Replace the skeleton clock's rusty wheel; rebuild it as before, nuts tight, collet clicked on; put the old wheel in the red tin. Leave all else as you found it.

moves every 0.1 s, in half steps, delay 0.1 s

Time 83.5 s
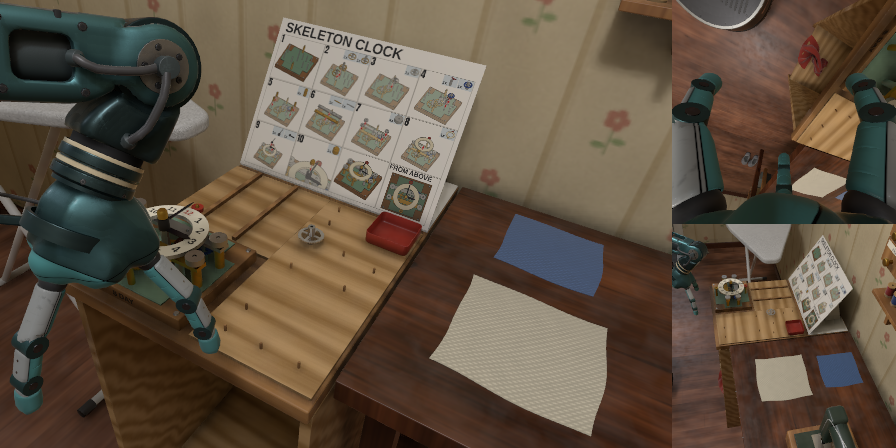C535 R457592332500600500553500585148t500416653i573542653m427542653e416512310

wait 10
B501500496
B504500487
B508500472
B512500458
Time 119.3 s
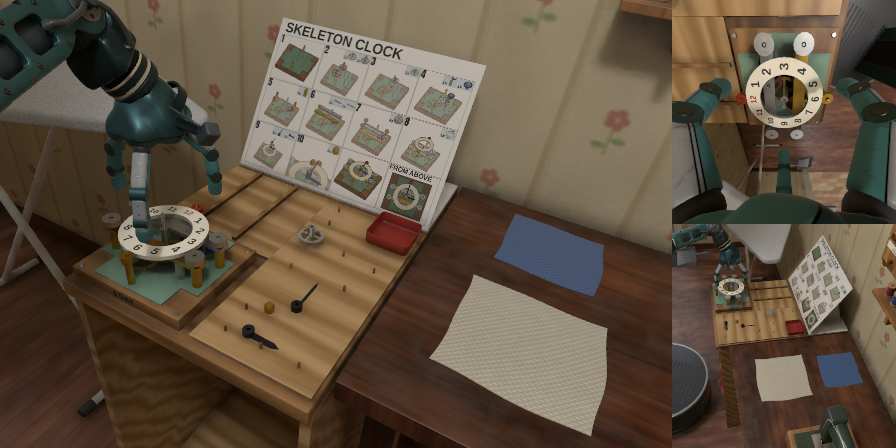C535 R449595393500600501415500448131t500426653i564537653m436537653e426536318

R500500500
hold
hold
hold
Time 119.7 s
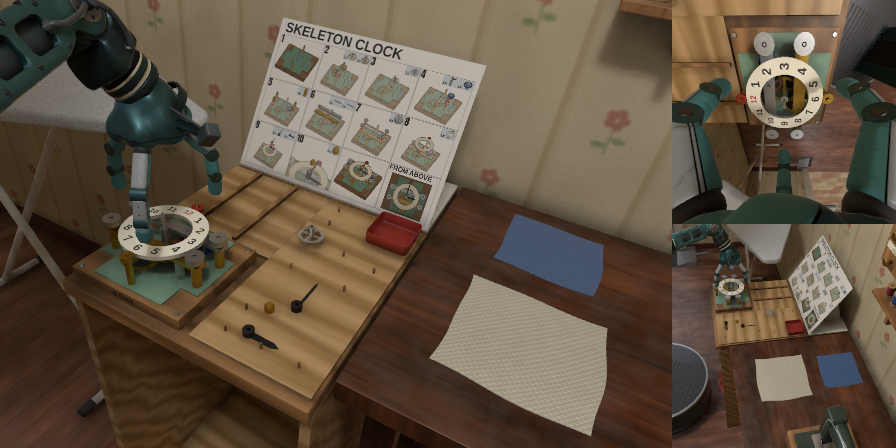C535 R449595393500600501415500448131t500426653i564537653m436537653e426536318

R500512500
R500528500
R500544500
R500550500
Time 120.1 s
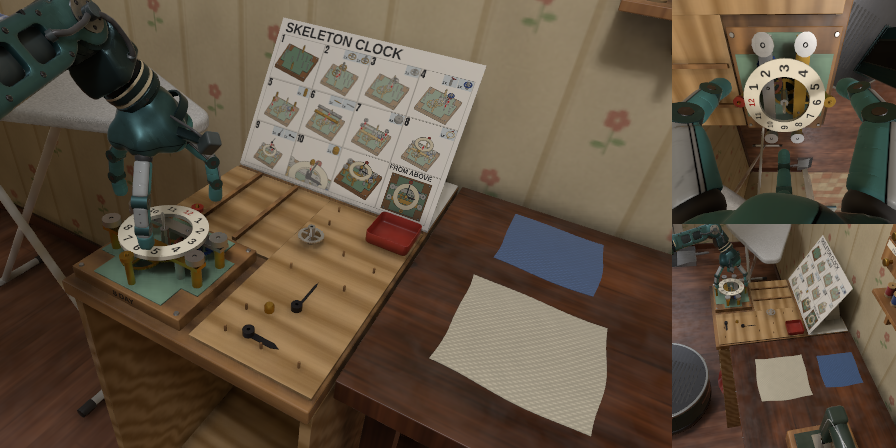C535 R449600393500600500415500448131t500426653i564537653m436537653e426536318

R500544500
R500530500
R500514500
hold
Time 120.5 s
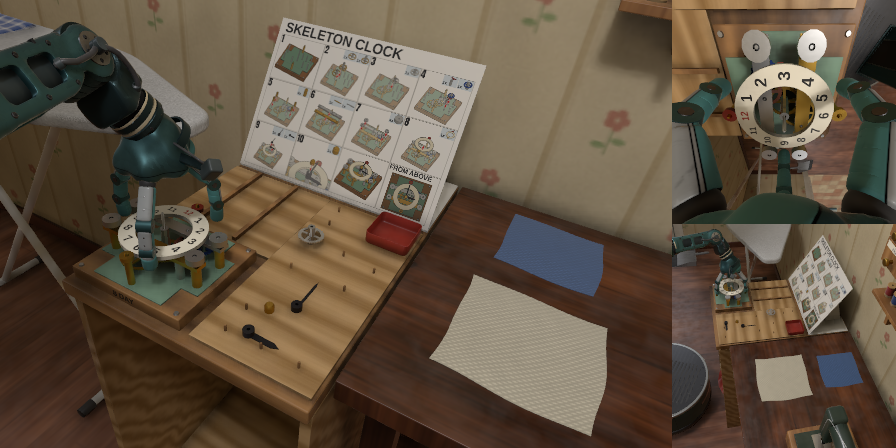C535 R449607393500600500415500448131t500426653i564537653m436537653e426536319

hold
Rt500501500i499499500m502499500
Rt500504500i497498500m504498500
hold
Rt500503500i497498500m504498500
Rt500502500i497498500m504498500
Rt500502500i497498500m504498500
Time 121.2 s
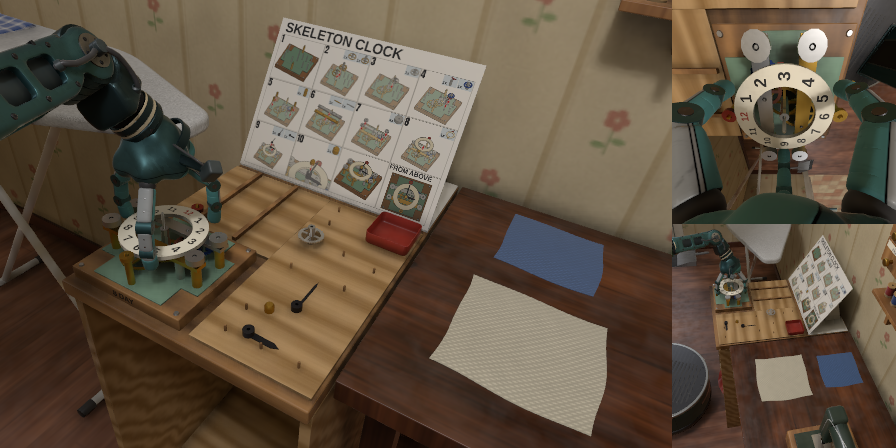C535 R449607393500600501415500448122t500430653i560535653m441534653e426536319

Rt500502500i497498500m504498500
Rt500503500i497498500m504498500
Rt500503500i496498500m501500500
Rt500503500i501500500
Rt500499500i499499500m503499500
Rt500503500i494496501m508495501
Rt500507501i488493501m513493501
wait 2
R502490499t500507500
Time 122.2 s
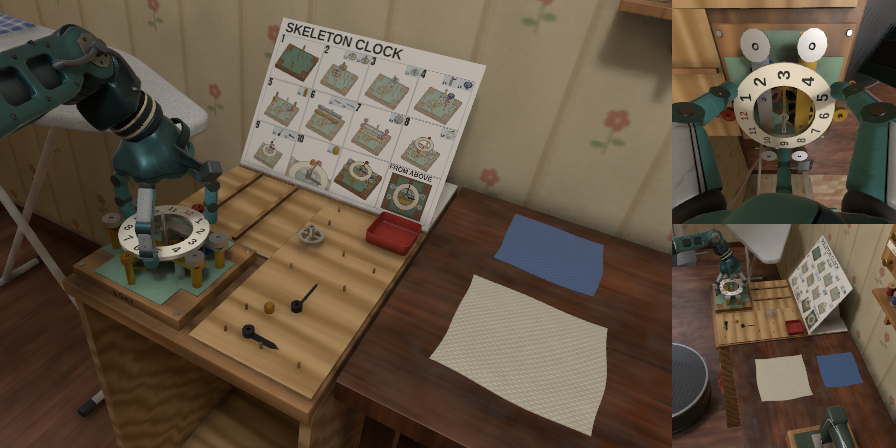C535 R449607393500600501415500448114t500434653i557533653m444532652e426536319

R502480499
R500466500
R500458500
R500460500
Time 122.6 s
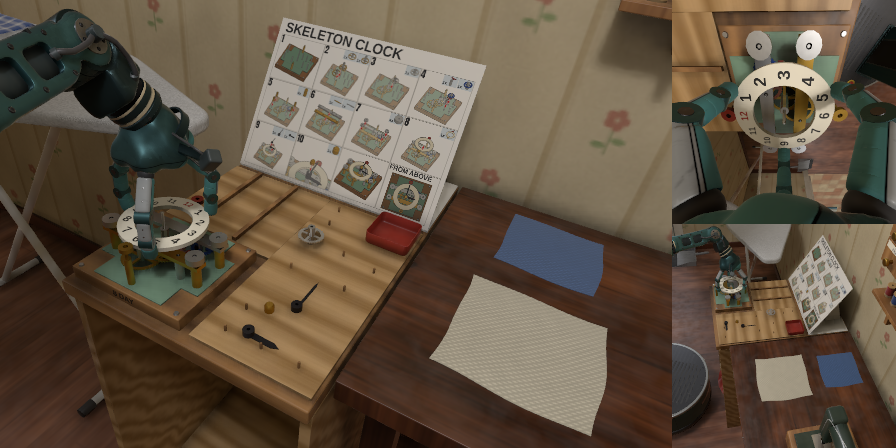C535 R449601393500600501415500448114t500434653i557533653m444532653e426536318

R502470499
R500484500
hold
hold
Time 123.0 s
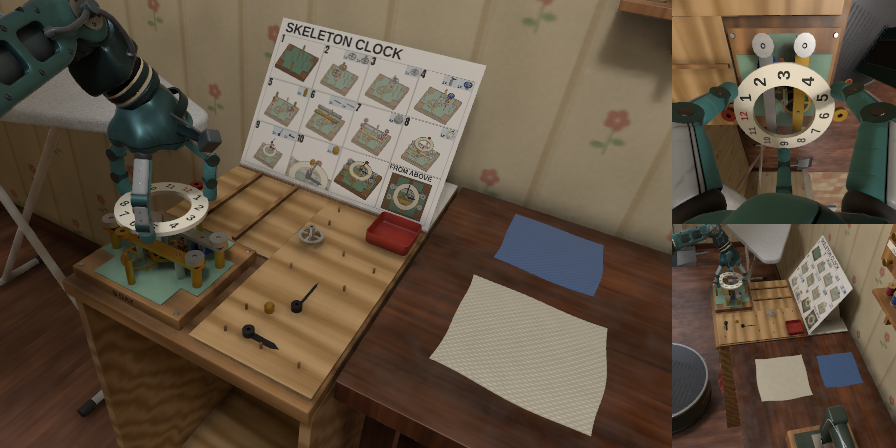C535 R449597393500600501415500448114t500434653i557533653m444532653e426536318

hold
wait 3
R501484502500498500500
R505472507
R517472532500494500500
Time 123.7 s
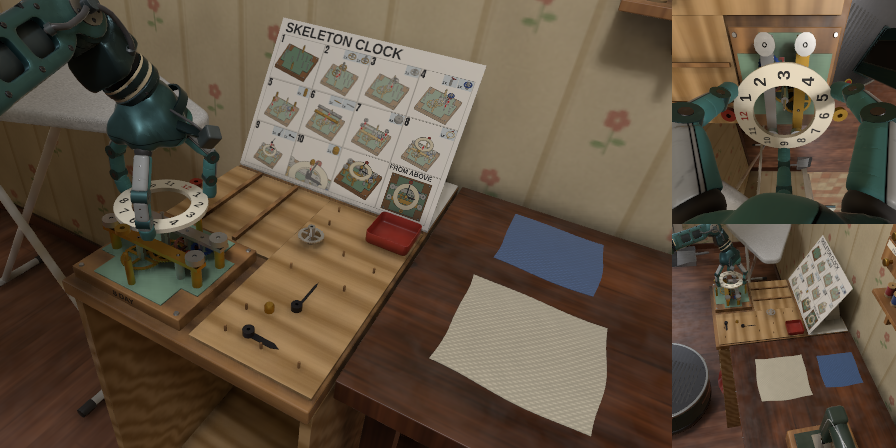C535 R449594393500600501415500447114t500434653i557533653m444532653e426536318

R533482558500488500500
R545488583500480500500
R551492594500476500500
R554492599500472500500
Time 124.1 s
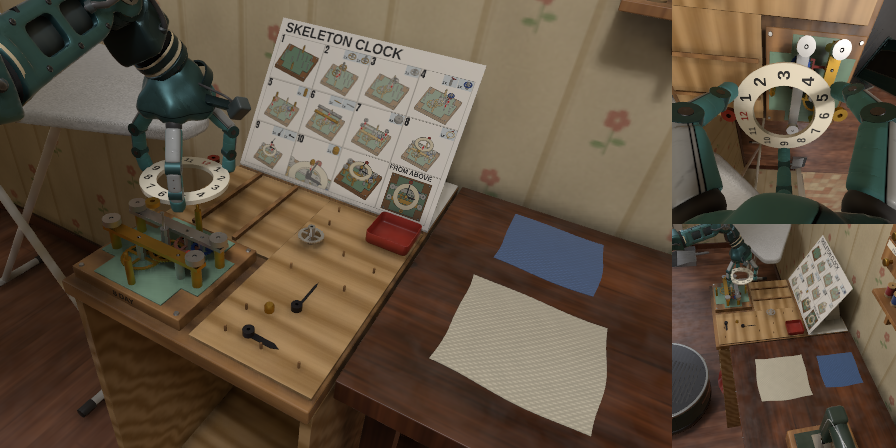C535 R456591406500600500421500439114t500434653i557533653m444532653e429534328

R554492599500472500500
R553490597502472499500
R552490596502472499500
R549492588502476499500
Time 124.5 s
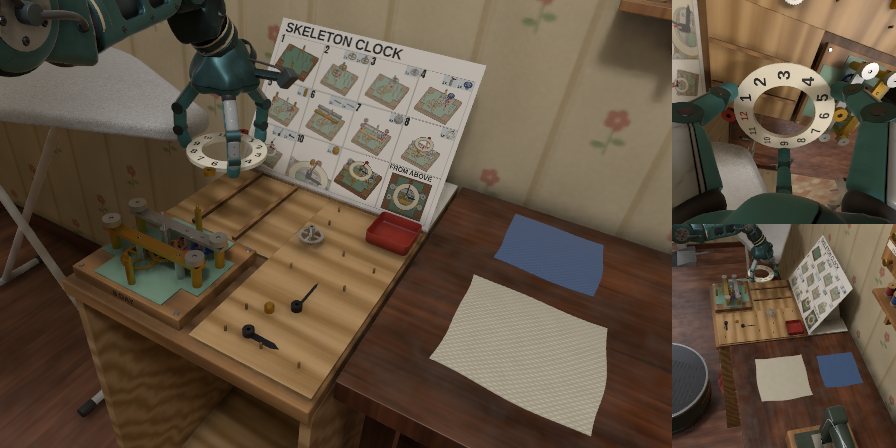C535 R467590426500600500435499424114t500434653i557533653m444532653e436526347

R541496576502482499500
R527508549502490499500
R512518524502494499500
hold
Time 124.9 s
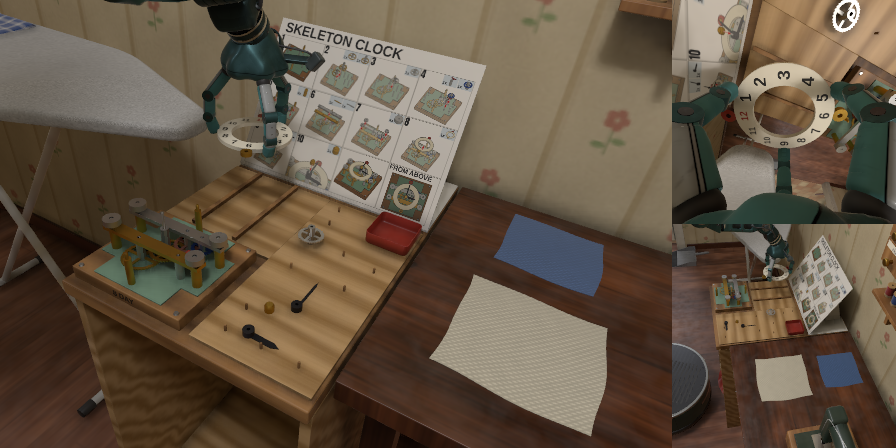C535 R475591440500600499444499417114t500434653i557533653m444532653e445509367

R500506500
R500500500
hold
hold
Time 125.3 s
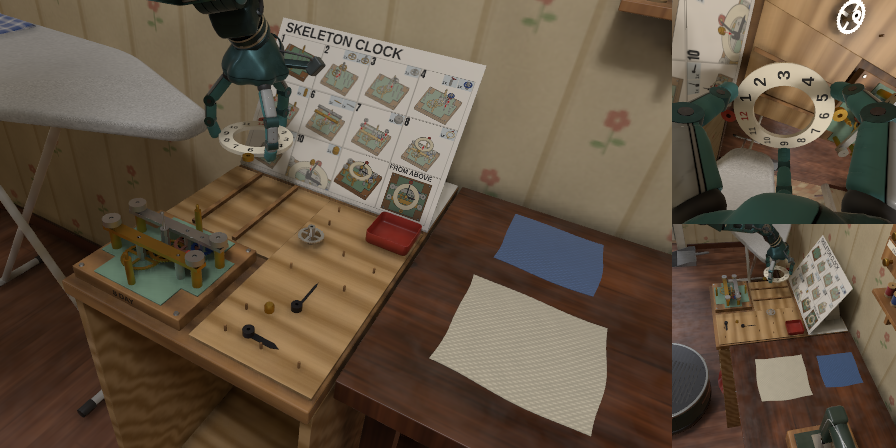C535 R475592440500600500444500417114t500434653i557533653m444532653e445508367

R500508500e500512497
R500522500e500526497
R499540498e502540499
R500550500e502540503
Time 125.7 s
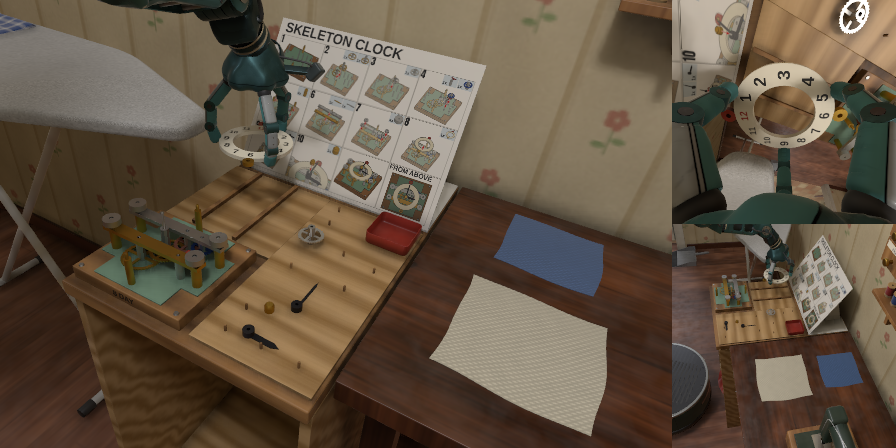C535 R475596439500600500444500417114t500434653i557533653m444532653e445513367

R501556502e504534509
R501552502e503536508
R500548500e501542502
R500544500e500546497
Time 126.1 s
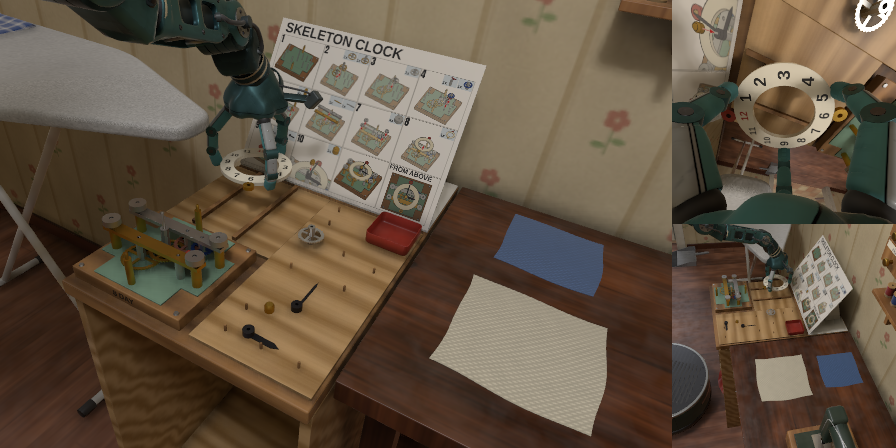C535 R475607440500600500444500417114t500434653i557533653m444532653e446521369

R499544498e500548497
R500544500e500546497
R500538500e498554494
R500524500e498550490
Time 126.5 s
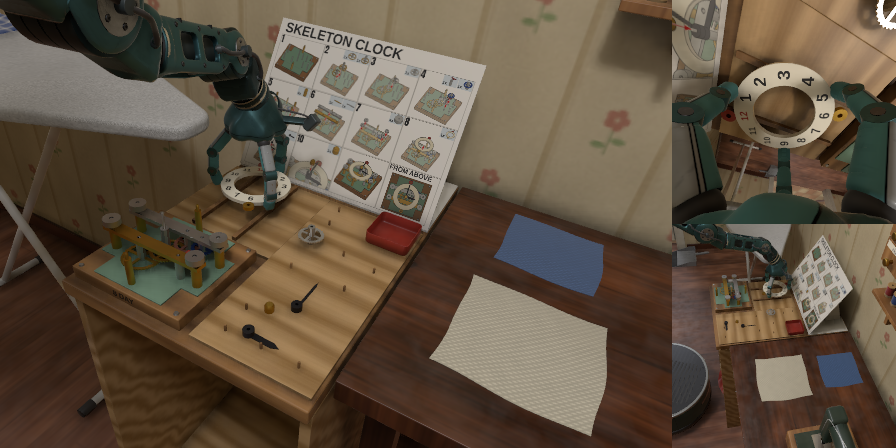C535 R475616440500600500444500417114t500434653i557533653m444532653e445531368

Re499528491
R500500500
hold
hold
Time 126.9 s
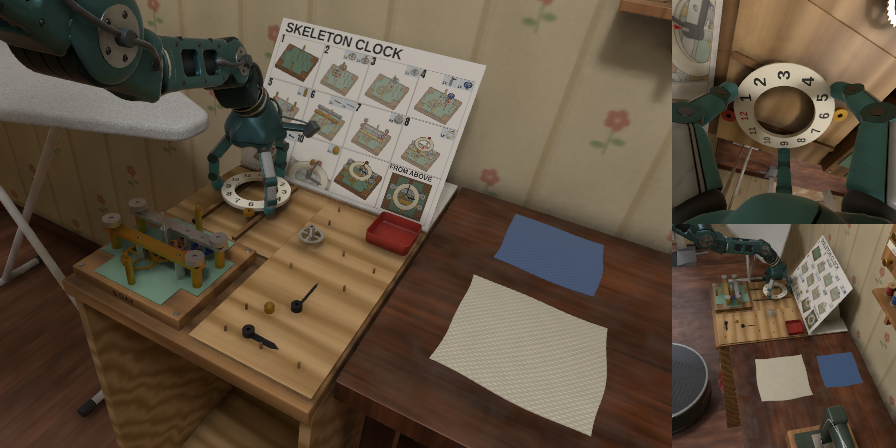C535 R475617439500600500444500417114t500434653i557533653m444532653e445534367

hold
R501510502501500502500
R498518501
hold
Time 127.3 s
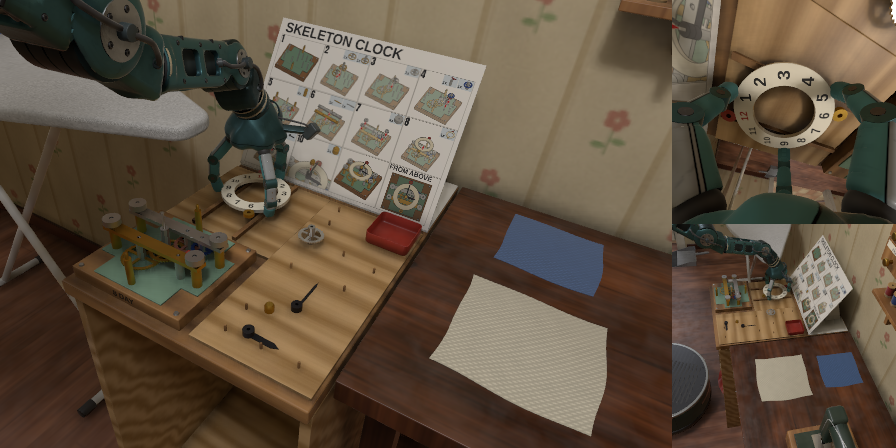C535 R475619440500600500444500417114t500434653i557533653m444532653e445533368

R499506498
R500500500
hold
Rt500505501i492496501m509496501
Rt500502500i497499500m503499500
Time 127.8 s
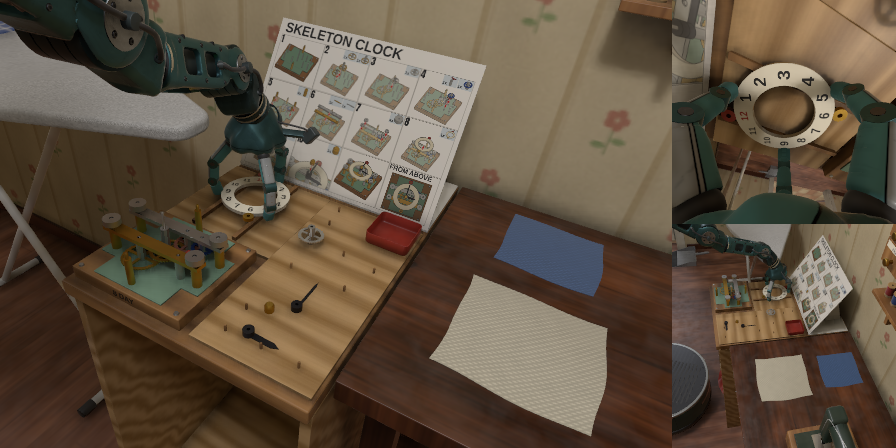C535 R474620440500600500444500417116t500434653i558533653m443533652e446531369

Rt500499500i501500500m499500500
Rt500499500i501501500m499501500
Rt500498500i502501500m498501500
Rt500497500i502501500m498501500
Rt500494500i505503500m495503500
Rt500494500m494503500
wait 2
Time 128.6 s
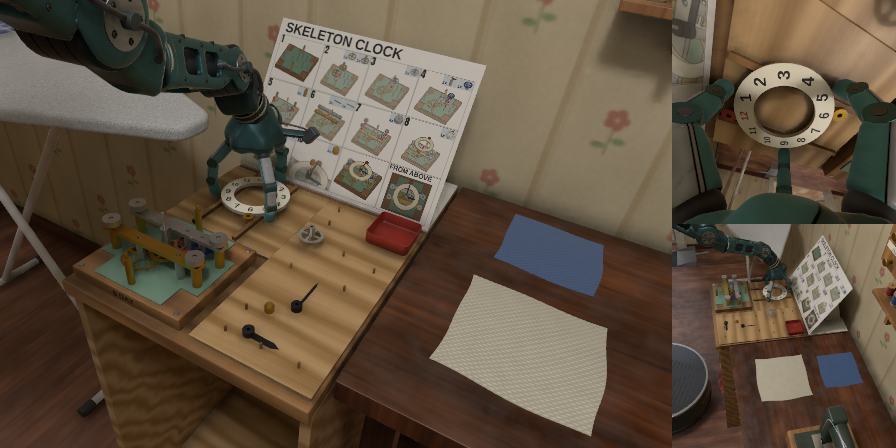C535 R474620440500600500444500417129t500427653i563536653m437536653e446531369

hold
hold
hold
R500492500
R500486500
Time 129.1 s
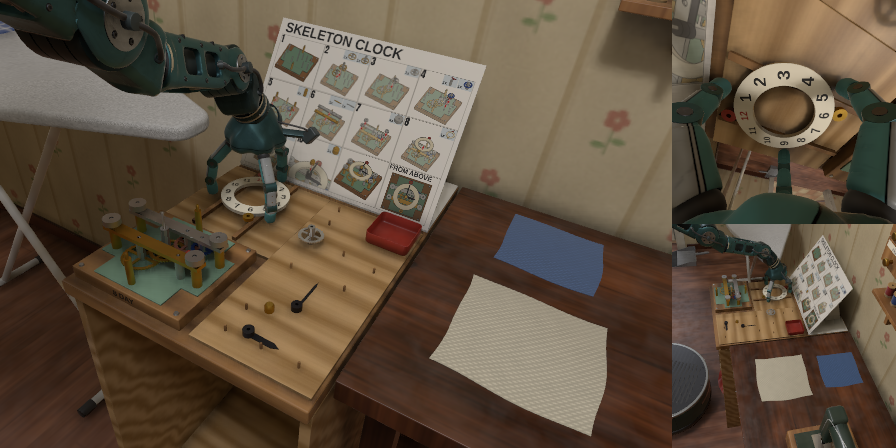C535 R474619440500600500444500417131t500426653i563537653m436537653e446532369

R500482500
R500484500
R500488500
hold
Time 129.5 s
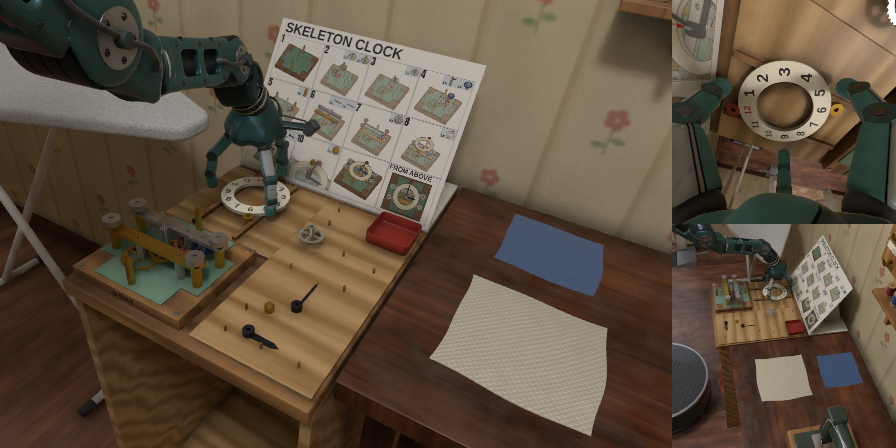C535 R474616440500600501444500417131t500426653i563537653m436537653e445535367

hold
hold
hold
R500492500e500492500
R500478500e500478500
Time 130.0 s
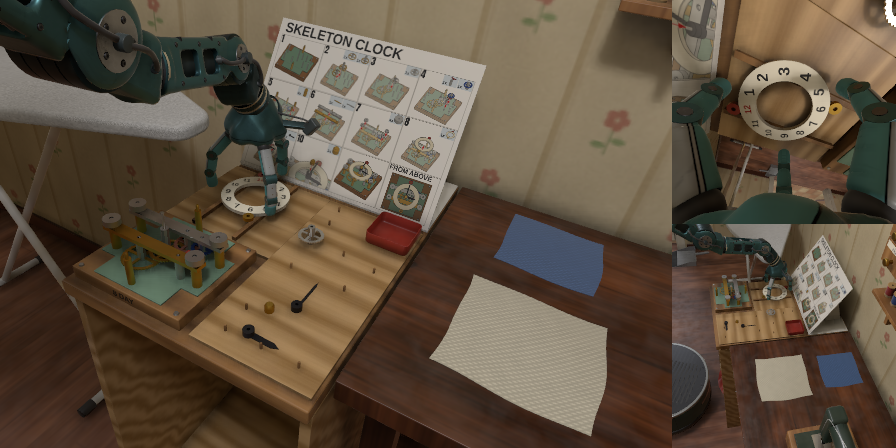C535 R474616440500600500444500417131t500426653i563537653m436537653e445535366

R500462500e500464500
R500450497e499462496
R500444497e498462494
R500446500e499460496
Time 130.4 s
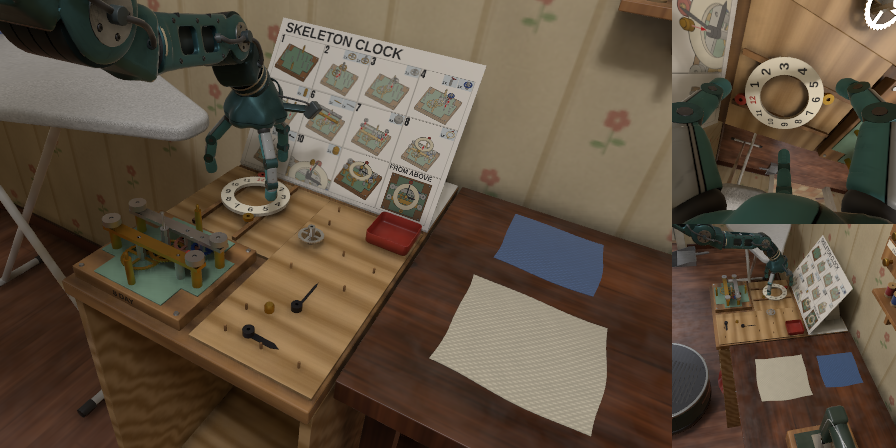C535 R475606439500600501444500417131t500426653i563537653m436537653e445528365

R500454500e500456500
R500456500e501456502
R500456500e501454502
R500456500e501454502
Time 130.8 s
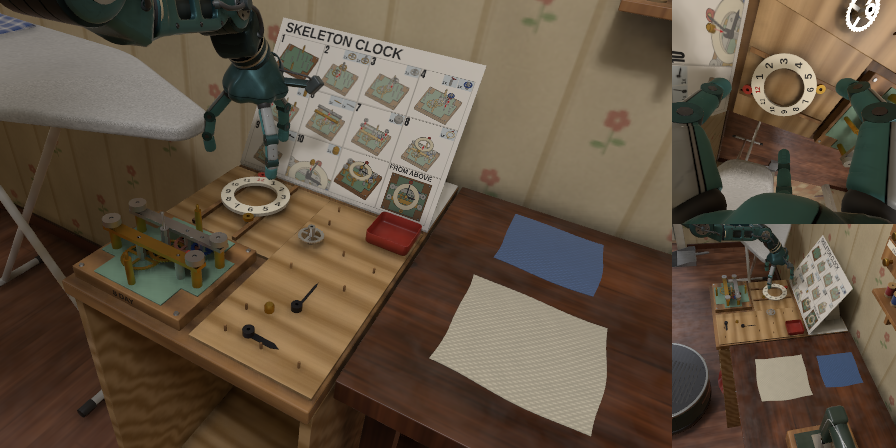C535 R475596440500600500444500417131t500426653i563537653m436537653e445519365

R500456500e501454502
R500462500e502452503
R500476500e503454508
hold
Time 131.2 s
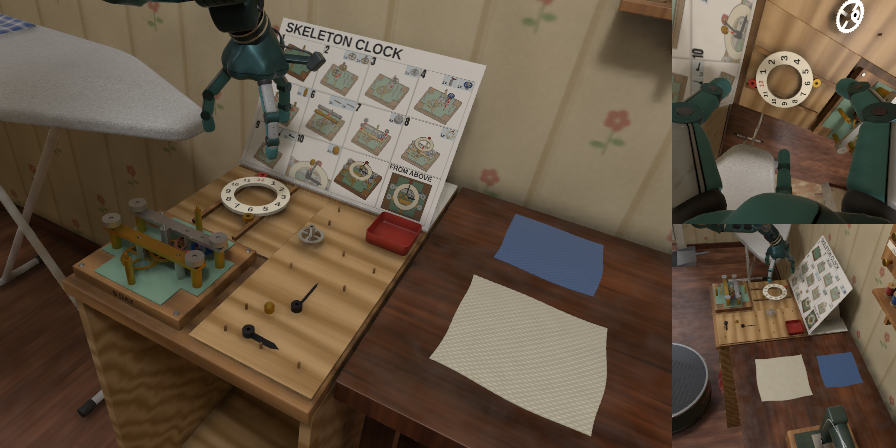C535 R474589440500600500444500417131t500426653i563537653m436537653e445509366

hold
hold
hold
hold
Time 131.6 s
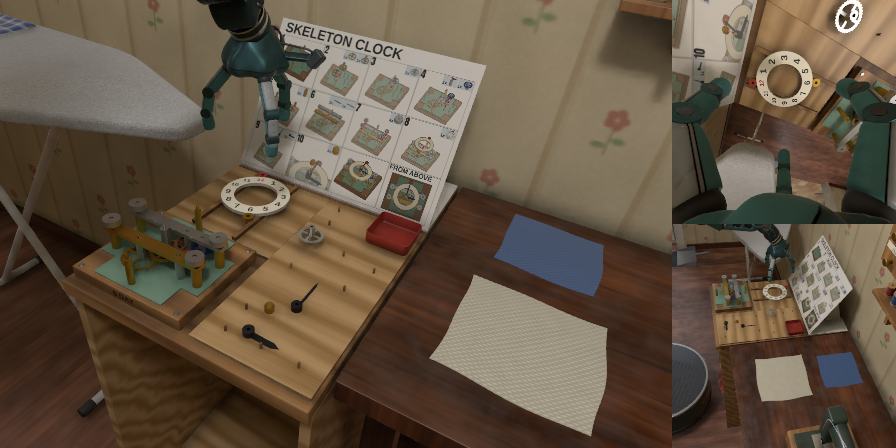C535 R475589440500600500444500417131t500426653i563537653m436537653e445508366

R497498485500506500500t500506500i497498500m504498500
R496500469499518498500t500512500i492496500m508495500
R494504446497538500500t500513500i491495500m510494500
R491504431498558501500i491495500m510494500
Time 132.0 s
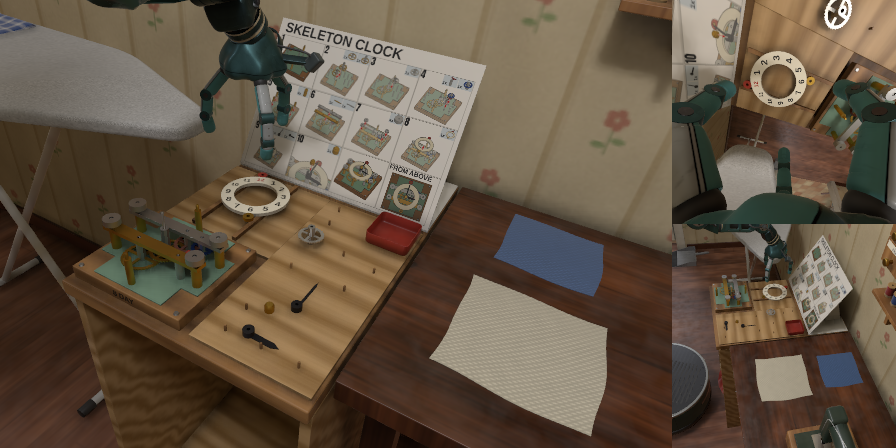C535 R474589436500600500438500422118t500434653i559534653m441534653e443512362

R490504419500576500500t500504500i490495500m510494500
R490504419500586500500t500503500i490494500m510494500
R490506422499590498500t500504500i490494500m510494500
R490506426497592500500t500507500i490494500m510494500
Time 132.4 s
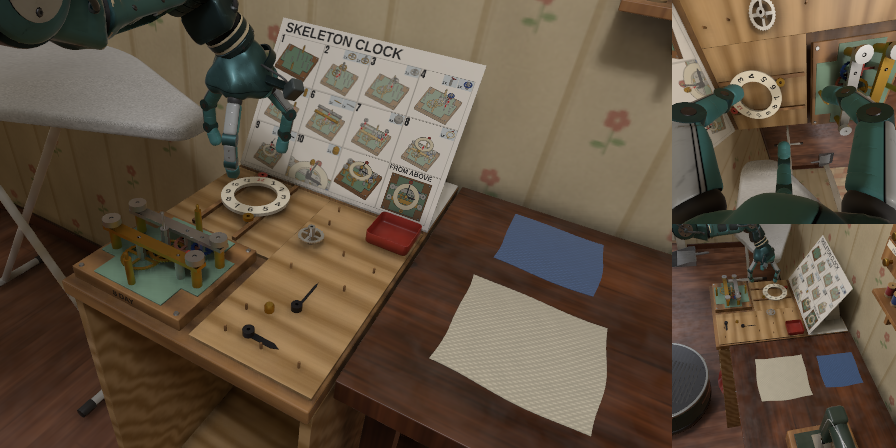C535 R472590419499600501406500466096t500440653i548528653m453527653e438522351

R490506426497592500500t500508500i490494500m510494500
R492506425498592501500t500508500i490494500m510494500
R492506418498592501500t500508500i489494500m510494500
R491508414498588501500t500512500i489494500m511494500
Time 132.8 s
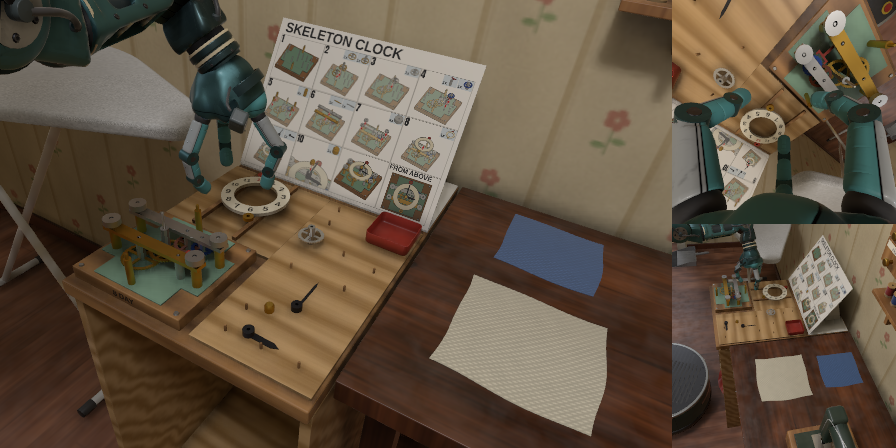C535 R470591404500600501404500530073t500449653i537521653m464521653e435525346

R491520424496574501500t500512500i489494500m511494500
R492534442496556501500t500512500i489494500m511494500
R496538469498530501500t500513500i495497500m505497500
R499534488t500513500i495497500m504498500
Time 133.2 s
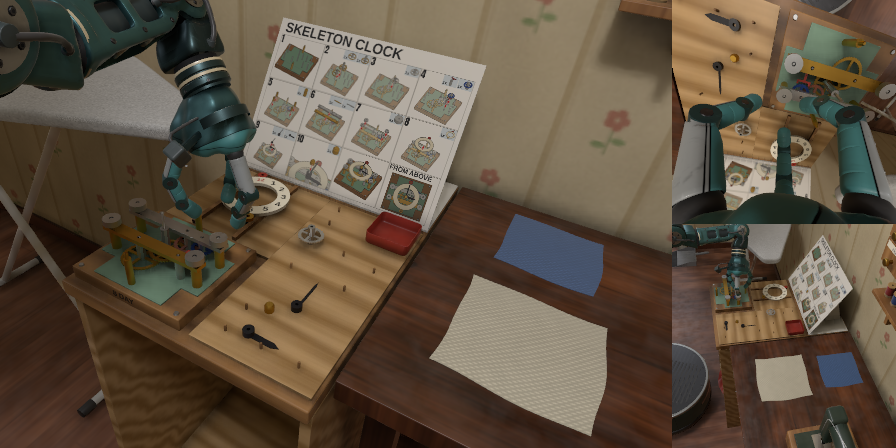C535 R468597389500600500430500571042t500465653i523513653m477513653e436528340

R500520500498502501500t500502499i497498499m503498499
Rt500503498i492495497m508495497
Rt500504500i499499500m501499500
Rt500506499i497498499m503499499
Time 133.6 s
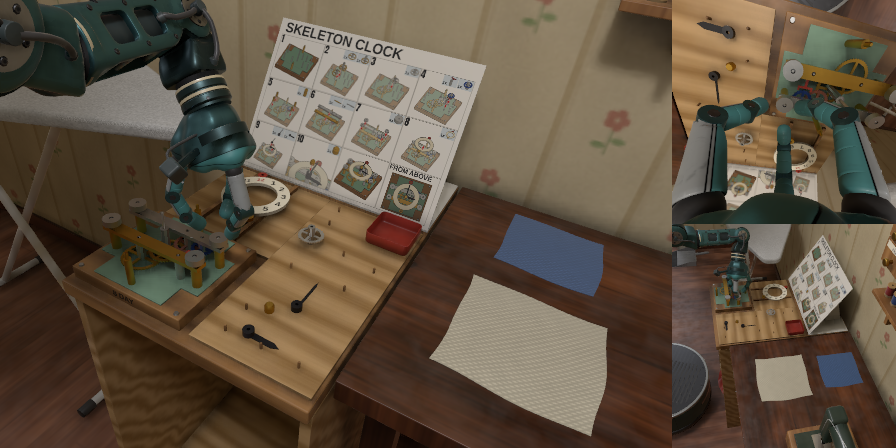C535 R468599389500600500430500572029t500472652i518510651m483510651e436527341

Rt500507499i495497498m504497498
Rt500501501i502501501m498501501
R500500500t500500501i503502501
hold
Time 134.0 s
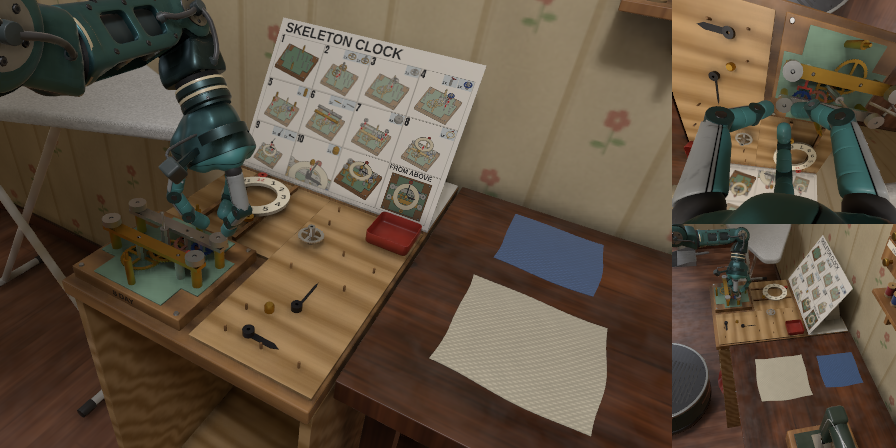C535 R468599389500600500430500572027t500476652i518510652m482510652e436527341

hold
R499506498500510500500
R499514498500520500500
R500518500500530500500
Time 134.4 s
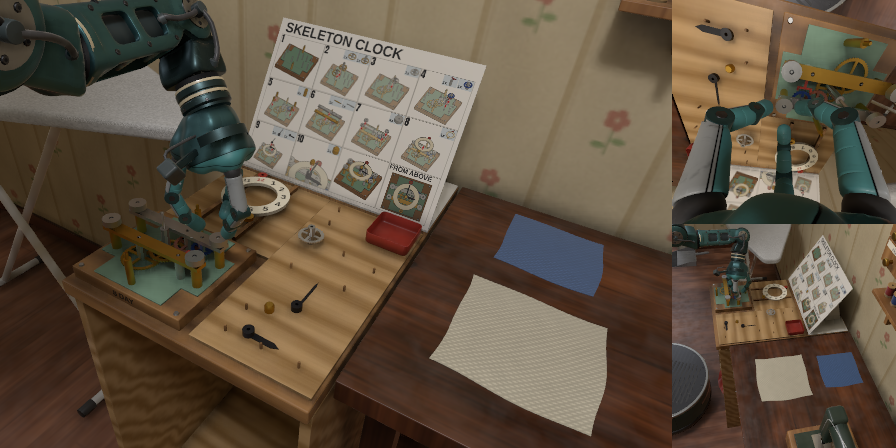C535 R468600389500600500434500575030t500476652i520512652m480511652e436527341

R500518500500540500500
R500512503500568500500
R501506502500596500500
R501500502500612500500
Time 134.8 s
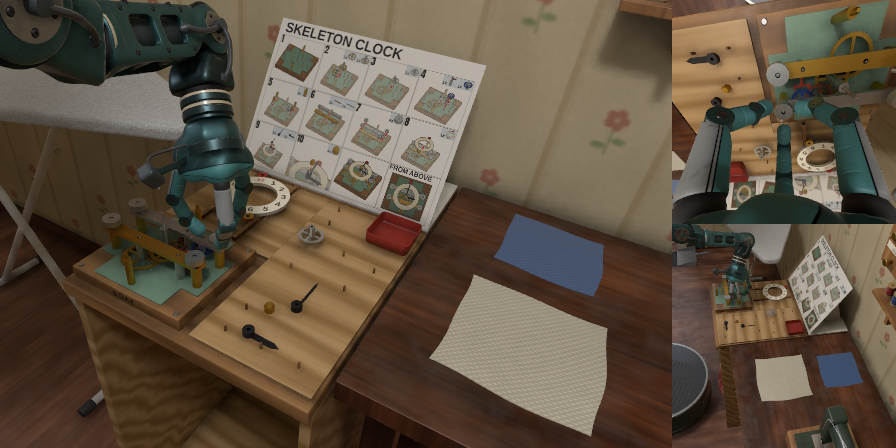C535 R468603390500600500476500597030t500476652i520512652m480512652e441522349

R502498499500616500500
R502498499500618500500
R500500497500612500500
R500506497500586503500
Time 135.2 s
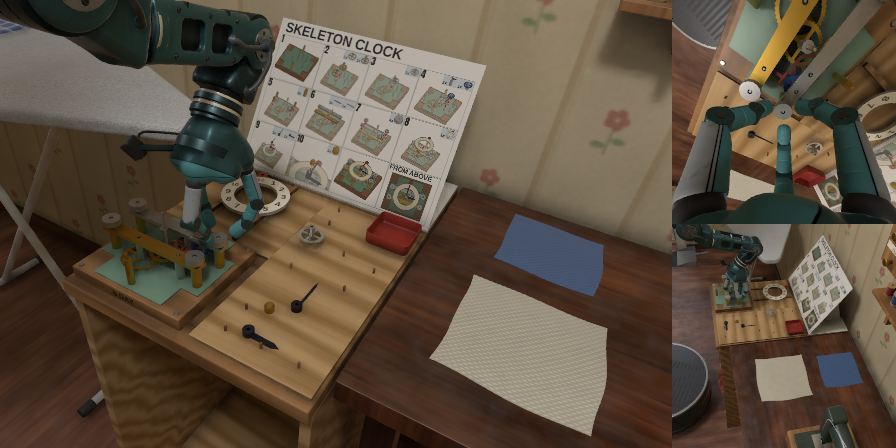C535 R468603390501600500554500584030t500476652i520512652m480512652e449519351

R500512497500556503500
R501512502500534500500
R501510502500522500500
R500506500500512500500
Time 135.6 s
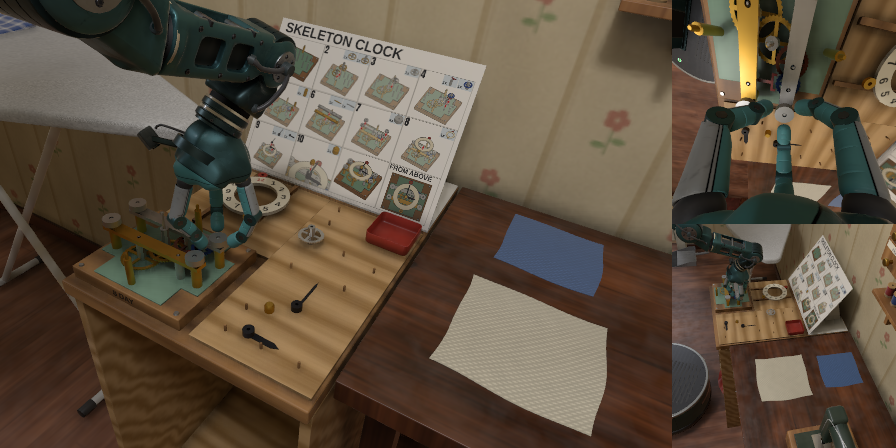C535 R468605389500600499576500565030t500476652i520512652m480512652e451518351

hold
hold
hold
Rt500505500i496498500m504497500
R501500502502498499500
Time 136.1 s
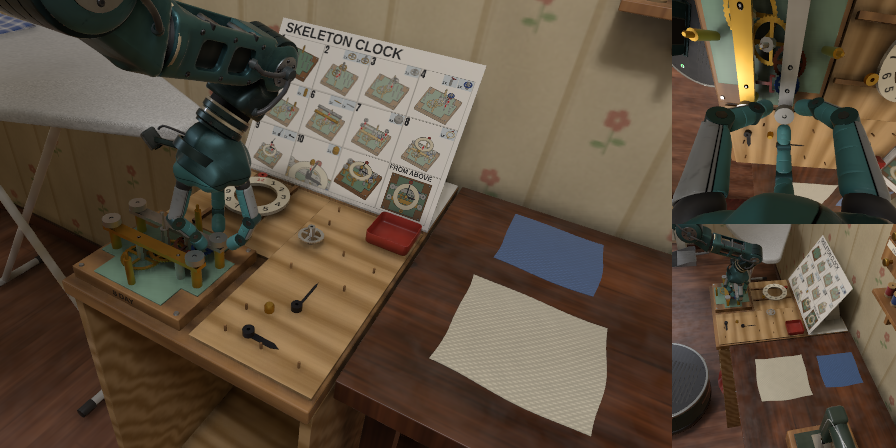C535 R468606389500600499579501562030t500476652i520512652m480512652e451518351

Rt500505500i496498500m505497500
R500500500500496500500t500505500i496498500m505497500
R499500498500490500500t500500499i496498500m501500500
R500500500500478500500t500501499i499499499m503499498
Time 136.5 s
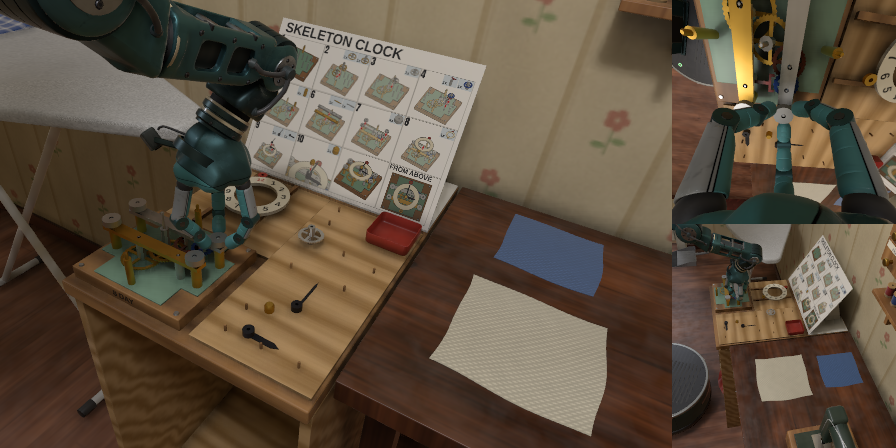C535 R468606389500600500577500564021t500481653i517510653m484509653e451518351

R500502500500446500500t500508496i490494495m511493494
R500502500500412500500t500515494i483490490m518489490
R497500500500394500500i483490490
R497500500498390501500t500516492i481489488m518489489
